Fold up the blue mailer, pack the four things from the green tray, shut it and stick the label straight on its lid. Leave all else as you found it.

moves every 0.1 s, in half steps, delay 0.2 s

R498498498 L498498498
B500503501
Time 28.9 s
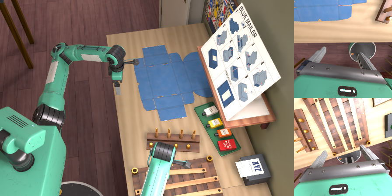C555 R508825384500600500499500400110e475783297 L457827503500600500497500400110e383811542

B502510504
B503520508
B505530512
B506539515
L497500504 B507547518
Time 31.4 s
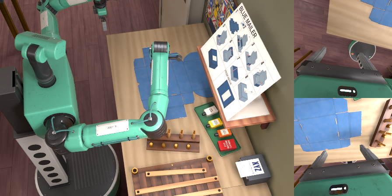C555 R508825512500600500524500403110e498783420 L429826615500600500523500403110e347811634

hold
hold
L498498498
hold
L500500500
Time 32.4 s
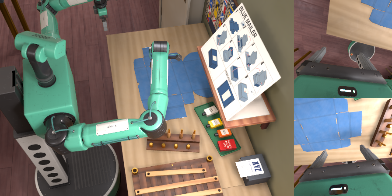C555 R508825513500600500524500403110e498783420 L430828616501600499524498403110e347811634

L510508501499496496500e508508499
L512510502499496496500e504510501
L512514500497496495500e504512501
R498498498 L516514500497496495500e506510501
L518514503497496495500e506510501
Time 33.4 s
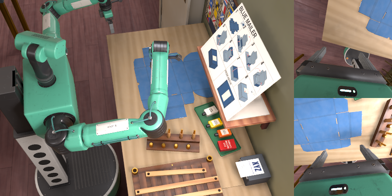C555 R508825513500600500524500403110e498783420 L439836618509599493529491405110e349818634

L531518494497498493500e516510502
L531520494497498493500e522514501
L533518493499500494500e524512502
L536518491499500494500e526512502
L538516489499500494500e528510502
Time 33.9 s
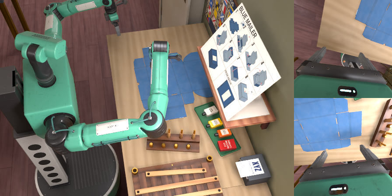C555 R508825513500600500524500403110e498783420 L448842617514599490530486406110e354822635

L540516488499500494500e530508502
L540514490501502494500e526504504
L538514487501502494500e530504502
L541512486501502494500e530506502
L541510486503502494500e536506501
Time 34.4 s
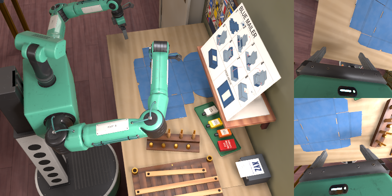C555 R508825513500600500524500403110e498783420 L459847615519598489529484405110e361824635

L541508486503502494500e536502501
L540506488503502494500e532494503
L538504487505504495500e532492503
L536502487505504495500e528492502
L534502489507502495500e530494500
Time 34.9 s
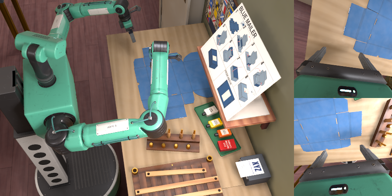C555 R508825513500600500524500403110e498783420 L471850611523597491526485405110e370823636

L532502491507502495500e530488500
L532500491507502495500e530486500
L529496492507502495500e528486500
L525496494507502495500e524486500
L523496497507502495500e518484501
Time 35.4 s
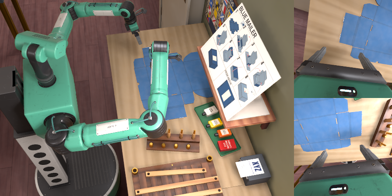C555 R508825513500600500524500403110e498783420 L480851609527596496523490403110e377820636

L522496499507502497500e518484501
L520494499507502497500e522484499
L517494496507502497500e520484499
L514494498507502497500e518486499
L512494500e516488498
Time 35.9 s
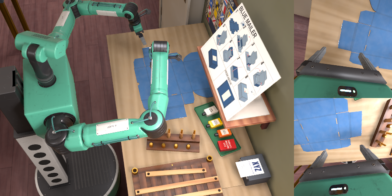C555 R508825513500600500524500403110e498783420 L487851609530595502520495402110e382815636

L508496499504500499500e510492499
L506496501504500499500e508494499
L506494501504500499500e508496499
Le508496499
L502496498
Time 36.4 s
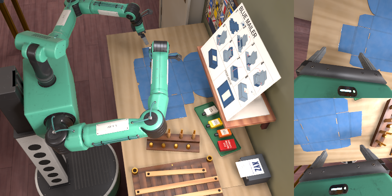C555 R508825513500600500524500403110e498782420 L490850609531595505519499402110e385812636

hold
hold
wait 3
L497496495
hold
hold
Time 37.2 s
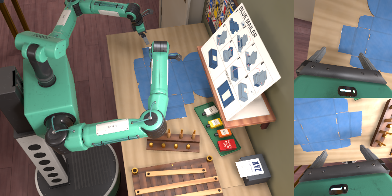C555 R508825513500600500524500403110e498783420 L491850609532595506520500402110e386811636

hold
R525508492501500496460 L514500498500500500460
R555518486501502492460 L535504497500500500460
R586528478504502488460 L562508493500500500460
R605536475504502484460 L580512494500500500460e573510482
R609546476505502482460 L588514495502500498460e580506477
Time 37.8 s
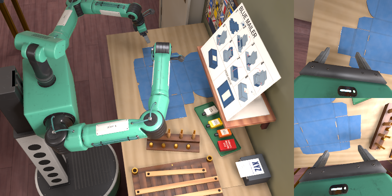C555 R514827512502600500524499403086e498784420 L494850609532595506520500402076e389812636

R601556476505502481460 L587514497502500498464
R584576480505502481470 L583526496
R565594485505502482500 L578540495
R548608489505502482500 L565556495
R538612489505502482500 L553564496
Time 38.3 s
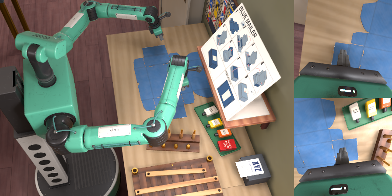C555 R542842506518598504522500402000e500792415 L518856608531595506519500402000e410814629

R527594492504502484500 L537554497
R519566493502502488500 L522536499
R507532495 L508516499
R500508498
L498498498
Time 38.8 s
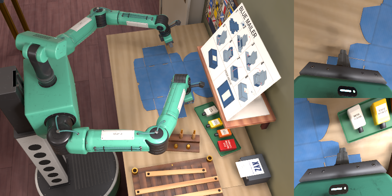C555 R552868504531595506519500402000e501805414 L531870608532595506520500402000e421821623

hold
hold
hold
R496496497 L498496498
hold
R497496495
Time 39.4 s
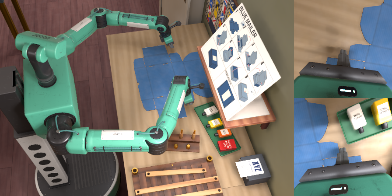C555 R553870504532595506519500402000e501806414 L532871608532595506520500402000e422821623

hold
hold
hold
R502516500 L502512488
R504532501 L507528481e514506490
R502532502 L507532483
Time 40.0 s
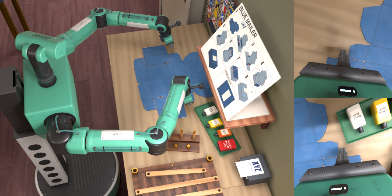C555 R552869503532595506519500402000e501805413 L532871608532595506520500402000e422821623

R498522502 L503522490
R496510501 L499510494
L497500495
hold
hold
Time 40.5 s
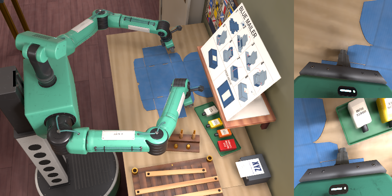C555 R553876504532595506519500402000e501809415 L533878605532595506520500402000e423823621

R497500504 L499498490
R496498512 L502498484
R496494512 L502492486
R499486504 L501486492
R497470508 L500470488
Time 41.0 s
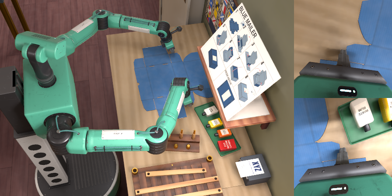C555 R553876506532595506519499402000e501809416 L533878603532595507520500402000e424823621

R496458512 L503458482
R495454519 L503454476
R495458521 L504458474
R497480504 L501480492
R503508480 L496510516
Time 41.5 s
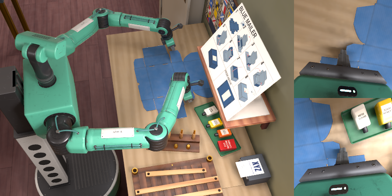C555 R552868508532595505519499402000e501805418 L534869601532595507520501402000e425820621

R504530472502500498500 L494530525
R501536478 L493536519
R499532490 L495530505
R498520502 L499520494
R496504512 L502508488
